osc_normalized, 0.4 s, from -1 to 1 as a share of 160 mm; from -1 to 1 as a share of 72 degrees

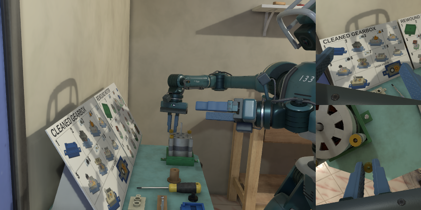R 482 -273 104, 6 16 -98, 94 -35 0, 14. L 476 220 297, 89 -45 -7, -44 -81 -38, 110. Base. Camera 670 921 453, -10 -98 -20, -99 9 4

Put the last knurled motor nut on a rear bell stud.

[-0.074, 0.176, 0.462, 0.002, 0.000, -0.038, 0.86, 0.000, 0.000, 0.000, 0.000, 0.000, 0.000, -1.00, 0.000, 0.000, 0.000]
